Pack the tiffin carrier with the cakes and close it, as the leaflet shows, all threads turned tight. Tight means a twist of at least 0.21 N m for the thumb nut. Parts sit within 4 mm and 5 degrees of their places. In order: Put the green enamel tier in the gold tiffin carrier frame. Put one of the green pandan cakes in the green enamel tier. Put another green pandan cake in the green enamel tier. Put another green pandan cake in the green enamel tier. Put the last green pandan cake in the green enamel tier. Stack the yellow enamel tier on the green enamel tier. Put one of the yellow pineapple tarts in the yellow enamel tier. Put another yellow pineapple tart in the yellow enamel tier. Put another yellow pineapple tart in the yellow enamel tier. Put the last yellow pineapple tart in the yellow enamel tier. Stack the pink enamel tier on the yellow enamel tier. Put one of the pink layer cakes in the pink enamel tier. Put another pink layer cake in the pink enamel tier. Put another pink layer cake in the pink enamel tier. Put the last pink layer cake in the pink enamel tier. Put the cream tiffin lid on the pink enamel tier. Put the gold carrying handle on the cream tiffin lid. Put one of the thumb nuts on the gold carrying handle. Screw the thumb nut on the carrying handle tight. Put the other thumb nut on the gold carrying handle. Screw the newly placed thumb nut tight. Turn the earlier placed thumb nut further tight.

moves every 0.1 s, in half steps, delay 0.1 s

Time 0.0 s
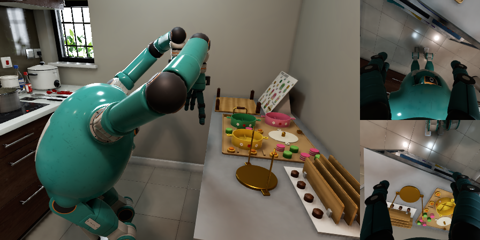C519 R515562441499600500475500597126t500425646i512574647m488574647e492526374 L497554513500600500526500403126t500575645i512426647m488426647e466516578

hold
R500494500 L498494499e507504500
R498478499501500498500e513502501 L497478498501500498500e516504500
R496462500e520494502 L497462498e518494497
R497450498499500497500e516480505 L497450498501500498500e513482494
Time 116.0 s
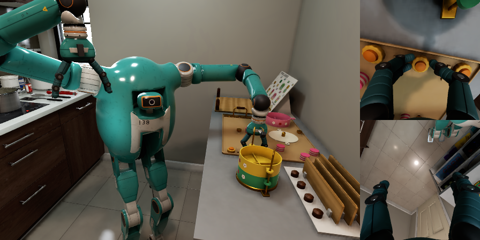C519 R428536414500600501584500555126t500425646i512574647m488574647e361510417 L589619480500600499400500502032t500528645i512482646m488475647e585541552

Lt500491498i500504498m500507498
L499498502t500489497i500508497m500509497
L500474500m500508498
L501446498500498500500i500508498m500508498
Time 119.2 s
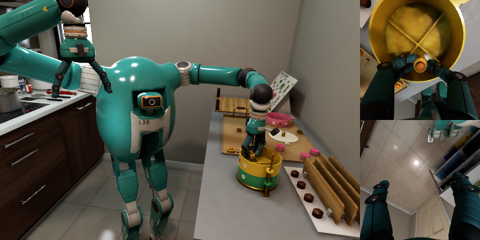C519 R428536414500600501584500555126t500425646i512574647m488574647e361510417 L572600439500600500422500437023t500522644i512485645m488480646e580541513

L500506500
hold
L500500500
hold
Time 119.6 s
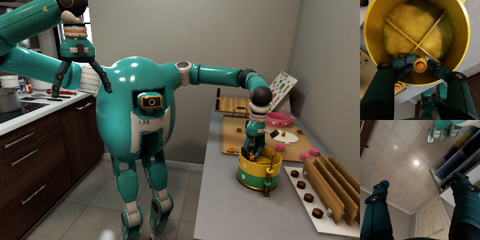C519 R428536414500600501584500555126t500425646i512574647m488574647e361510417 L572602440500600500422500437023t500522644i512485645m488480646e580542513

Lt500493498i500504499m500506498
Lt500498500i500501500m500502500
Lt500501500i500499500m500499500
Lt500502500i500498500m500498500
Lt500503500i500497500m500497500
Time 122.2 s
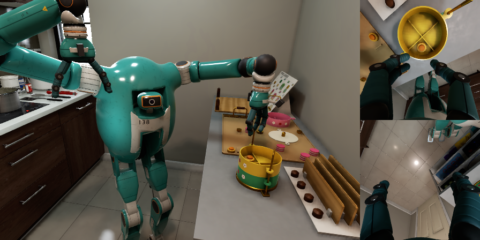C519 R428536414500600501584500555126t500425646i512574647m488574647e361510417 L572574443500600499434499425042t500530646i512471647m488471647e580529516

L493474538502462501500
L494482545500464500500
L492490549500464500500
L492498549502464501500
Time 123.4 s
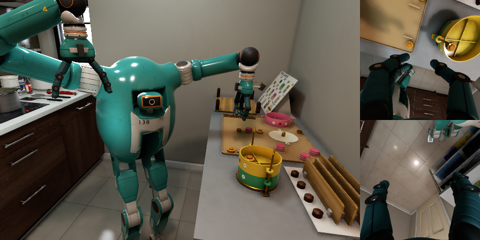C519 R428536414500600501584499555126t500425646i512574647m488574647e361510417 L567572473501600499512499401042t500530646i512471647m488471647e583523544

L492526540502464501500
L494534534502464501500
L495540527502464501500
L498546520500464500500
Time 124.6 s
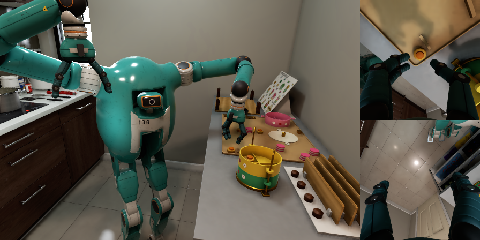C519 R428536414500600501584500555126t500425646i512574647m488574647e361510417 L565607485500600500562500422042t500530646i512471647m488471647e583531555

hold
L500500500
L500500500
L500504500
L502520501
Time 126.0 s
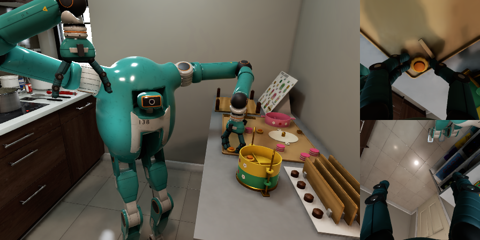C519 R428536414500600501584500555126t500425646i512574647m488574647e361510417 L566619485500600500563500422040t500528645i512471647m488471647e584537553

Li500505500m500505500
Lt500496500i500505500m500505500
Lt500501500i500505500m500500499
Li500505500
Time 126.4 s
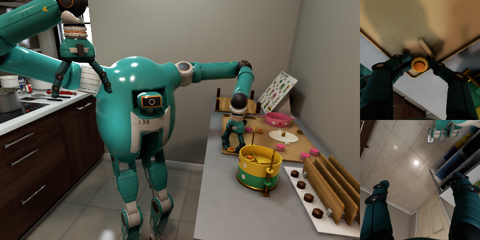C519 R428536414500600501584500555126t500425646i512574647m488574647e361510417 L566619485499600500563500422033t500526645i512476647m488475647e584537553

Li500505500
Li500505500
Li500506500m500499501
Lt500498499i500502499m500500501
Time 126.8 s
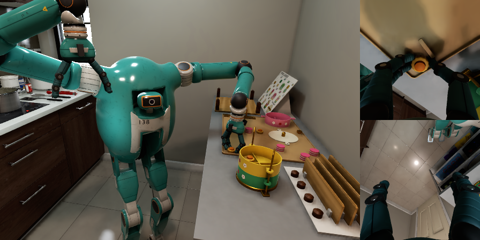C519 R428536414500600501584500555126t500425646i512574647m488574647e361510417 L566619485499600500563500422032t500527645i512481647m488475646e584537553

Lt500493498i500504498m500504499
Lt500489497i500506497m500507498
L500496500t500492498i500505498m500505498
L500472500t500494499i500505499m500504499
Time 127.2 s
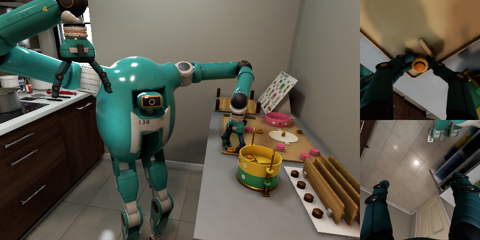C519 R428536414500600501584500555126t500425646i512574647m488574647e361510417 L566619485499600500563500422028t500525645i512482646m488476646e584537553

L500444500m500504499
L500418500i500506499
L501402498i500506498m500505499
L499396495
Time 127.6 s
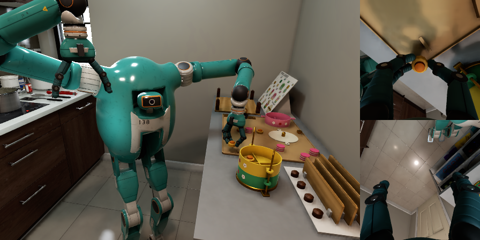C519 R428536414500600501584500555126t500425646i512574647m488574647e361510417 L566608485500600500563500422027t500524645i512483646m488477646e584532556

L496398488t500493498i500507498m500505499e493460496
L491410464501500498500t500491498i500507498m500505499e502476466
L485428440t500490497i500508497m500506499e508494432
L479462415e509504407
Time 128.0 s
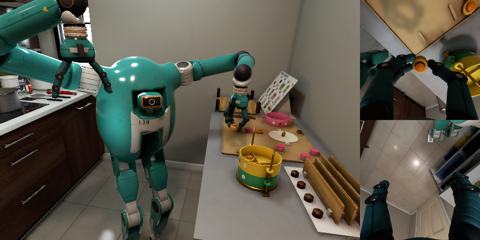C519 R428536414500600501584500555126t500425646i512574647m488574647e361510417 L565586482500600499563499422025t500523645i512484646m488478646e583525554

L478490400t500494498i500506498m500504499
L489510398
L504516397
L518516396
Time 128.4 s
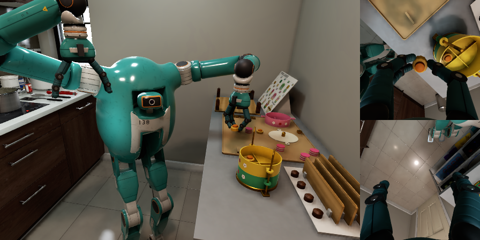C519 R428536414500600501584500555126t500425646i512574647m488574647e361510417 L561582461500600500563500422024t500523645i512484646m488478646e583527532

L529514398t500493498i500507498m500505499
L538514402499500497500t500491498i500508498
L544514408m500506499
L540512426t500491497i500509497
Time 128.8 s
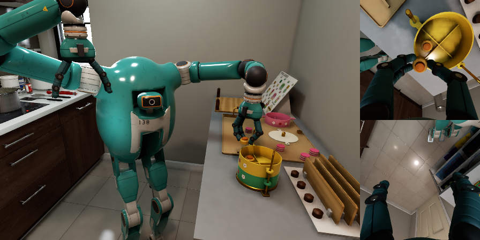C519 R428536414500600501584500555126t500425646i512574647m488574647e361510417 L566585439499600501563501422024t500522645i512484646m488479646e579532511

L531508449497500498500t500490497m500507498
L518504474
Lt500492498i500508498m500506499
Lt500494498i500507498m500504499
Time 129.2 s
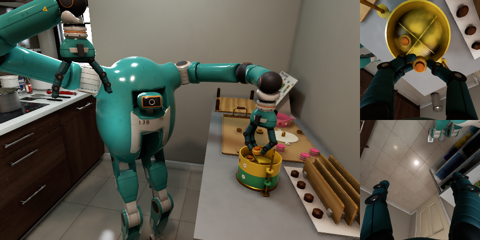C519 R428536414500600501584500555126t500425646i512574647m488574647e361510417 L572587427500600500563500422023t500522645i512484646m488479646e574534501

hold
L500504500
L501520503
L500538504
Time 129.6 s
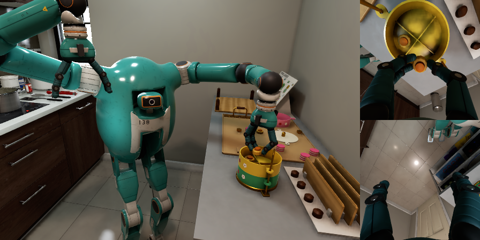C519 R428536414500600501584500555126t500425646i512574647m488574647e361510417 L572587427500600500563500422023t500522645i512485647m488479646e574534501

L501548505
L501548503
L499538502
L498526499
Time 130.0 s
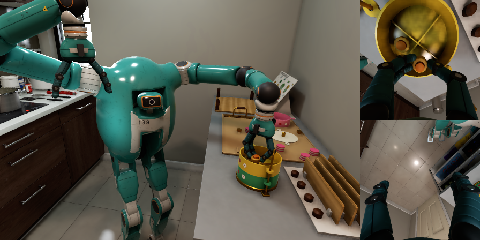C519 R428536414500600501584500555126t500425646i512574647m488574647e361510417 L573597428500600500563500422023t500522645i512485647m488479646e575538502

L500518500
L500512500
hold
hold
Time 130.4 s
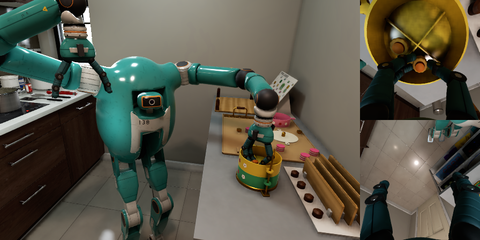C519 R428536414500600501584500555126t500425646i512574647m488574647e361510417 L573601428500600500563500422023t500522645i512485647m488479646e575541502

L500500500
hold
Lt500495498i500505498m500503499
Lt500498500i500502500m500501500
Lt500501500i500499500m500499500
Lt500502500i500498500m500498500
Lt500503500i500497500m500496500
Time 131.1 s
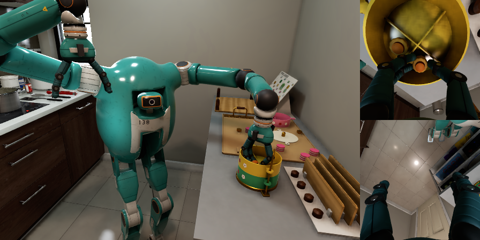C519 R428536414500600501584500555126t500425646i512574647m488574647e361510417 L573602428500600500563500422026t500524645i512483647m488478646e575541502

Lt500504500i500496500m500496500
Lt500504500i500491500
Lt500501500
hold
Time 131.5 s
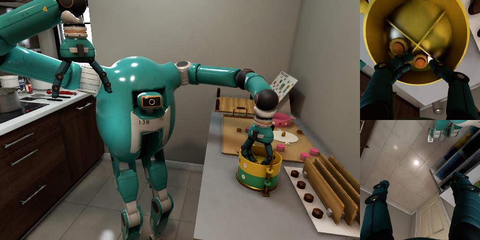C519 R428536414500600501584500555126t500425646i512574647m488574647e361510417 L573602428500600500563500422035t500528645i512478647m488474646e575541502

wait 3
Lt500501500
hold
hold
L500472500
L500444500
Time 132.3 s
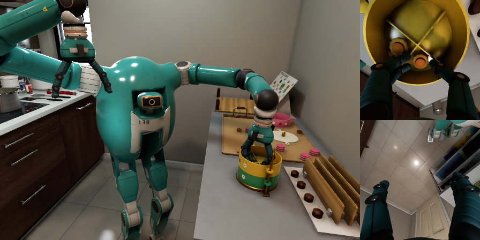C519 R428536414500600501584500555126t500425646i512574647m488574647e361510417 L573601428500600500563500422037t500528645i512474647m488474646e575541502

L500428500
L500434500
L500458500
L500486500
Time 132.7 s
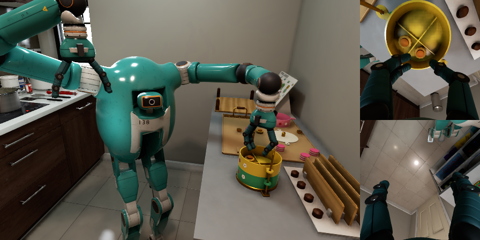C519 R428536414500600501584500555126t500425646i512574647m488574647e361510417 L572587428500600499563499422037t500528645i512474647m488474646e574534502

hold
hold
L501500498t500496500i500505500m500504500
L500502496500502500500t500495500m500505500
L501514494i500505500
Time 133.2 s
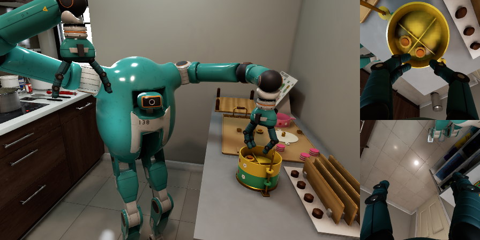C519 R428536414500600501584500555126t500425646i512574647m488574647e361510417 L572586428500600500563500422036t500527645i512474647m488474646e574533502

L501524494500502500500t500495500i500504500m500504500
L502518497t500496499i500504499m500503499
Lt500498500i500502500m500502500
Lt500495499i500504499m500504499
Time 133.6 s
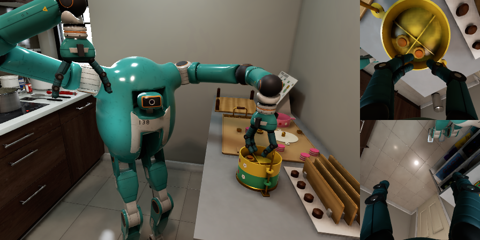C519 R428537414500600501584500555126t500425646i512574647m488574647e361510417 L573590426500600500562500421024t500521645i512480647m488479646e574535501

Lt500500501i500500501m500501500
L500504500i500499500
L499518502m500499501
L497534501t500501500i500499500
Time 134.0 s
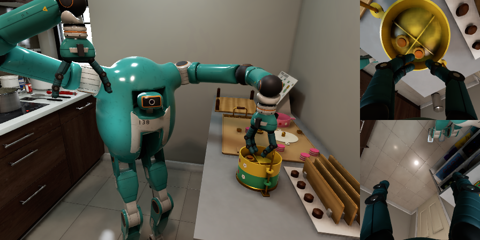C519 R428536414500600501584500555126t500425646i512574647m488574647e361510417 L573590426500600500562500421021t500520646i512481647m488482646e574535501

L499538502
L499534502
L500524500
L498518499
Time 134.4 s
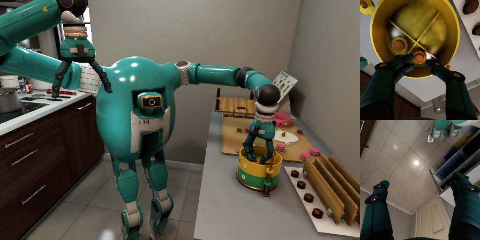C519 R428536414500600501584500555126t500425646i512574647m488574647e361510417 L573598427500600500562500422023t500521646i512480647m488481647e574539501

L500514500
L500512500
hold
L500502500
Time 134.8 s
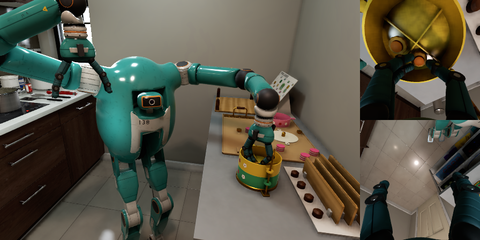C519 R428536414500600501584500555126t500425646i512574647m488574647e361510417 L572601427500600500562500421023t500521645i512480647m488481647e574541501

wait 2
Lt500499500i500501500m500501500
Lt500495499i500504499m500504499
Lt500499500i500501500m500501500
Lt500496499i500503499m500504499
Lt500499500i500502500m500502500
Lt500498500
Lt500495499i500504499m500503499
Lt500499500i500501500m500501500
Lt500501501m500500501
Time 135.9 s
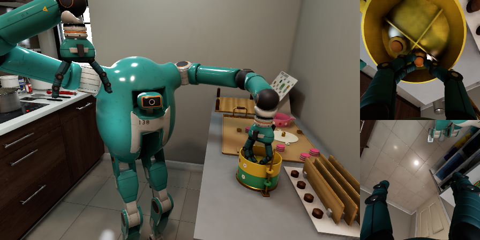C519 R428536414500600501584500555126t500425646i512574647m488574647e361510417 L573601427500600500562500422013t500515645i512485646m488485646e574541501

Li500499501m500499501
hold
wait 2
L497500498e498492496
L494500499
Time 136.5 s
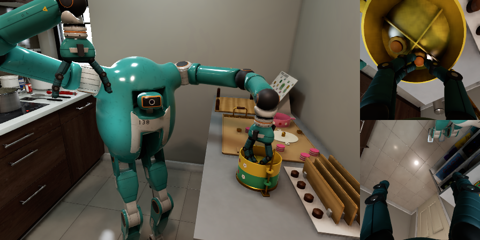C519 R428536414500600501584500555126t500425646i512574647m488574647e361510417 L572601427500600500562500422015t500517646i512484647m488484647e574541501

hold
L498502499
hold
L500500500
hold
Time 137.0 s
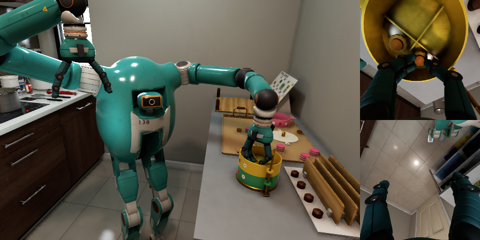C519 R428536414500600501584500555126t500425646i512574647m488574647e361510417 L572601426500600500562500421015t500517646i512484647m488485647e574540501

hold
L498500499
hold
L498500499
hold
hold
Lt500503500i500497500m500497500
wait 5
L502500501
hold
hold
L500496500
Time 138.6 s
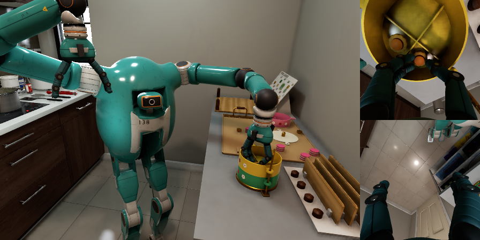C519 R428536414500600501584500555126t500425646i512574647m488574647e361510417 L571601426500600500562500421021t500520646i512481647m488482647e574540501

L500474500
L500448500
L500434500
L500436500
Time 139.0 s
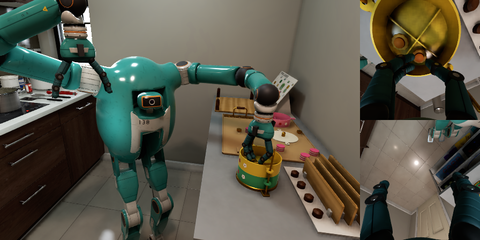C519 R428536414500600501584500555126t500425646i512574647m488574647e361510417 L572595426500600500562500422021t500520646i512481647m488482647e574537501

L500460500
L500488500
hold
hold
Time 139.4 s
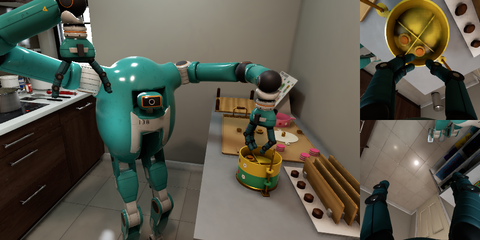C519 R428537414500600501584500555126t500425646i512574647m488574647e361510417 L571586426500600500562500421021t500520646i512481647m488482647e573533501

L510490506500514500500t500503500i500497500m500497500
L525482513501528498500t500511500i500489500m500489500
L537486520500534500500
L542496523500536500500
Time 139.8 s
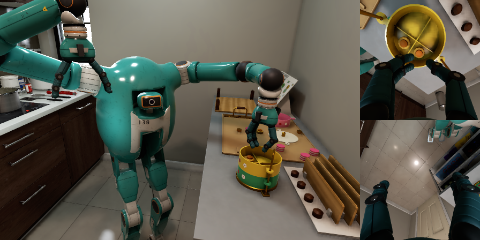C519 R428536414500600501584500555126t500425646i512574647m488574647e361510417 L574584428500600500553500415027t500523646i512478647m488479647e574532502

L546500525500536500500
L546500525500536500500
L544502527500538500500
L544502527501538498500
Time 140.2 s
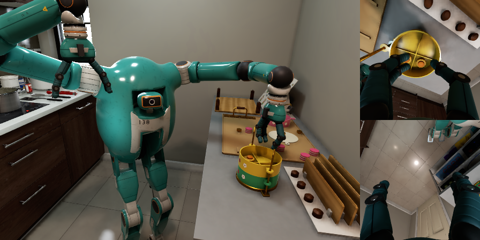C519 R428536414500600501584500555126t500425646i512574647m488574647e361510417 L584583433500600500528500404042t500530646i512471647m488471647e576532507

L543504529501536498500
L540506531500536500500
L536510533500536500500
L535512535500536500500
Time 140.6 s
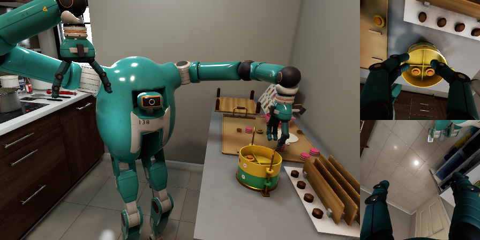C519 R428536414500600501584500555126t500425646i512574647m488574647e361510417 L593584439500600500500500400043t500530646i512471647m488471647e579533512

L531514538500536500500
L527516540500538500500
L525520541500536500500
L524520542500536500500
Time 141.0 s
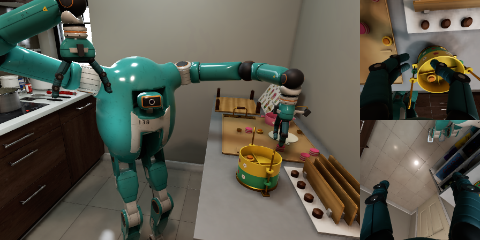C519 R428536414500600501584500555126t500425646i512574647m488574647e361510417 L600587448500600500473500404043t500530646i512471647m488471647e582534520

L521522543502536501500
L517524541500536500500
L515524542500536500500
L514524543500536500500
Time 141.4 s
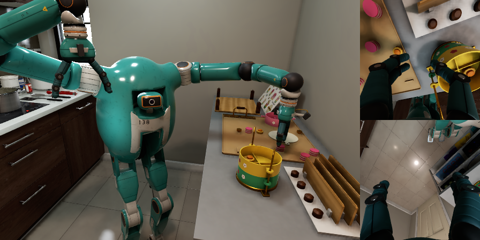C519 R428536414500600501584500555126t500425646i512574647m488574647e361510417 L605592457500600500447500415043t500530646i512471647m488471647e584535528

L514524543500538500500
L514526543500538500500
L514526543500536500500
L515526542500536500500
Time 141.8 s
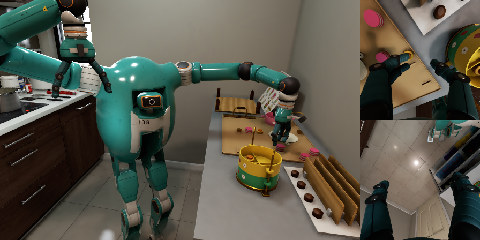C519 R428536414500600501584500555126t500425646i512574647m488574647e361510417 L608598466501600500425500433043t500530646i512471647m488471647e585537537

L512530538500536500500
L508536533502536501500
L507540523500534500500
L503538511500528500500
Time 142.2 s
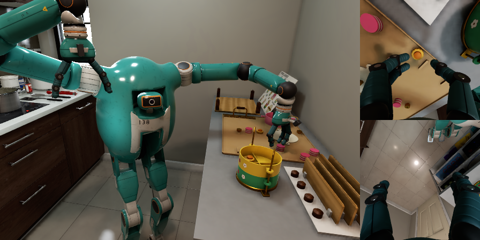C519 R428536414500600501584500555126t500425646i512574647m488574647e361510417 L611604475500600500410500456043t500530646i512471647m488471647e585538544

L501522503500516500500
hold
L500500500
hold
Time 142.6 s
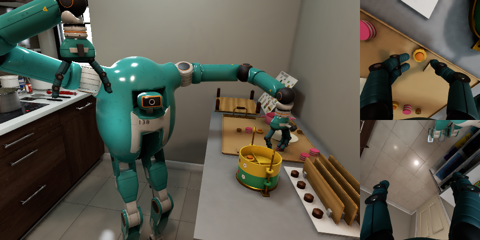C519 R428536414500600501584500555126t500425646i512574647m488574647e361510417 L611609476500600500405500469043t500530646i512471647m488471647e585540545

L502504501
L501520503
L498538503
L498544503
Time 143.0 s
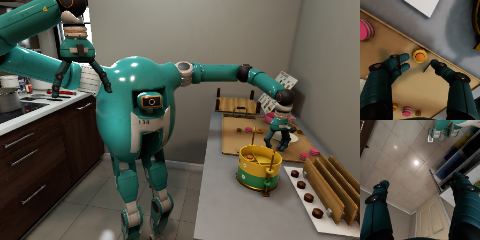C519 R428536414500600501584500555126t500425646i512574647m488574647e361510417 L611613477500600500405500469043t500530646i512471647m488471647e585541545

L500540500499500502500e501510494
L500522500
hold
hold
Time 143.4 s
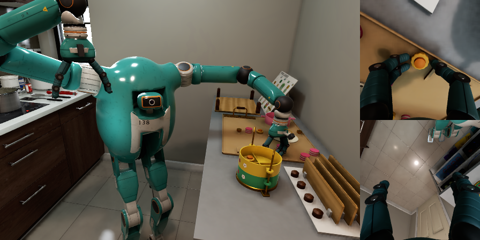C519 R428537414500600501584500555126t500425646i512574647m488574647e361511417 L611619477500600500405500469043t500530646i512471647m488471647e585543544

L500502500
Lt500495500i500504500m500504500
Lt500494500i500505500m500505500
Lt500494500i500505500m500505500
Lt500494500i500505500m500505500
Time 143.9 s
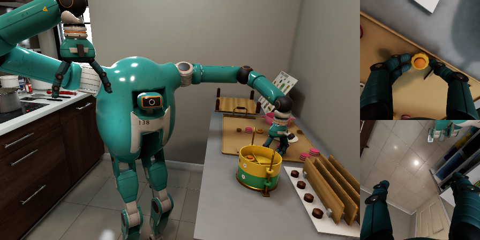C519 R428536414500600501584500555126t500425646i512574647m488574647e361511417 L611619477500600500405500469035t500526646i512474647m488473647e585543544

Lt500497500i500505500m500505500
Lt500499500i500501500m500505500
Lt500500499m500505500
Lt500494498i500504499m500502499
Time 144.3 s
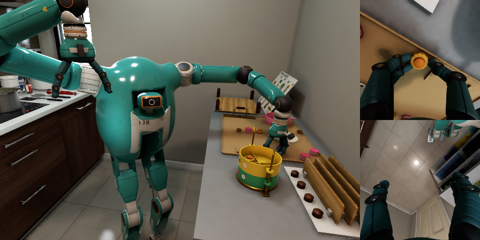C519 R428536414500600501584500555126t500425646i512574647m488574647e361511417 L611619477500600500405500469031t500524646i512475647m488478647e585543544

Lt500489496i500507498m500504498
Lt500486496i500509498m500507498
L500498500m500508498
L499474497500496500500t500489497i500510498
